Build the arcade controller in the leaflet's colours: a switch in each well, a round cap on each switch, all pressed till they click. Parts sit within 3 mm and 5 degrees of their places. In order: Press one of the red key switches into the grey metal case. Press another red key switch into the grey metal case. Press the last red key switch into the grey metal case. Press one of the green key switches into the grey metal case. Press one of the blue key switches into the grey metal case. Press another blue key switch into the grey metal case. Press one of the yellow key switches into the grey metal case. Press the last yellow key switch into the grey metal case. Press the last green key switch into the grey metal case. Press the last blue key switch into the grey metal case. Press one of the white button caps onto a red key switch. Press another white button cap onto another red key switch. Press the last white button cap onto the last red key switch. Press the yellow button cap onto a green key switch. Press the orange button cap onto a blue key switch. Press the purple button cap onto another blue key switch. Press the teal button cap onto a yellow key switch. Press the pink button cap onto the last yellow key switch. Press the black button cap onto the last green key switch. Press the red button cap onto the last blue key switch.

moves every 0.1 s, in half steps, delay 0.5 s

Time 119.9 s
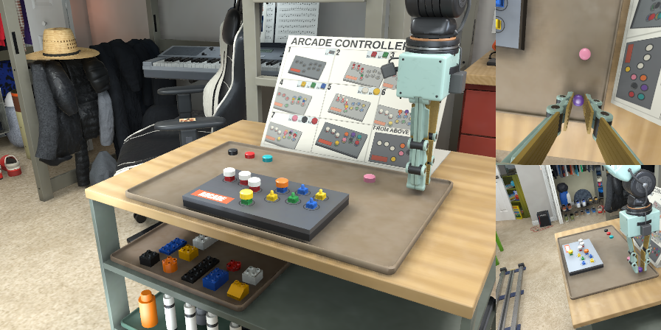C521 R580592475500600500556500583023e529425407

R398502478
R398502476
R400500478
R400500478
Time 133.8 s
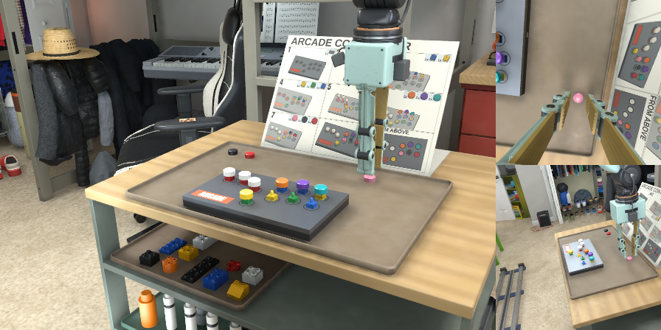C521 R560590489500600500556500583035e516424415

hold
hold
R500500500500500500465
hold
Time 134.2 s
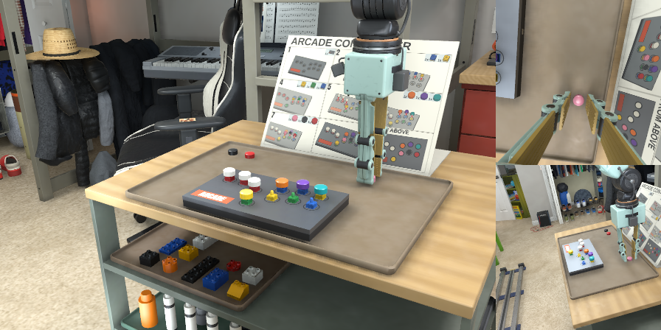C521 R560595489500600500556500583035e516427416

hold
hold
hold
hold
hold
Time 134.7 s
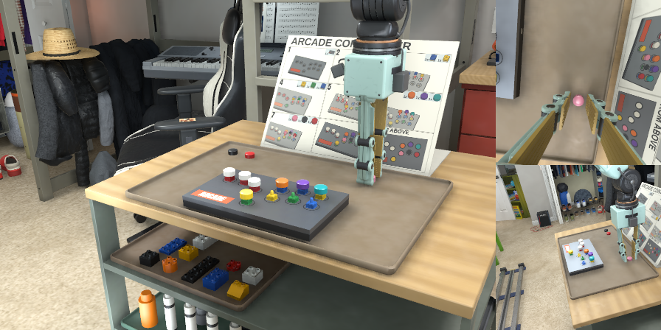C521 R560595489500600500556500583035e517427417

hold
R500486500
R500470498
R492448494
R478438486
R453442471
R429456456
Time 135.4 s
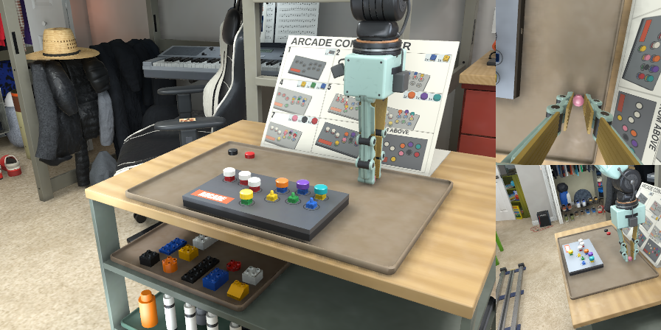C521 R560595489500600500556500583023e517428417

R415478448
R411492444
R411502444
R409502444
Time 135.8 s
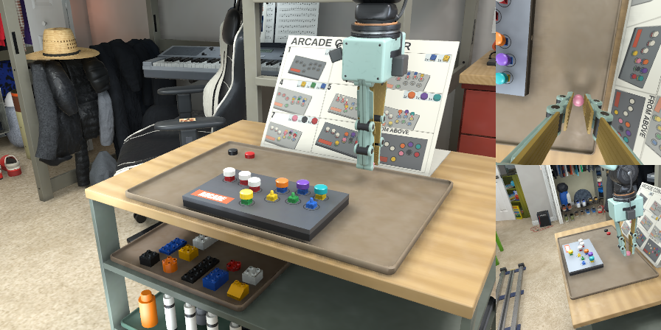C521 R558585487500600501556499583023e514419413

R409500444
R411500444
R423502450
R435504459
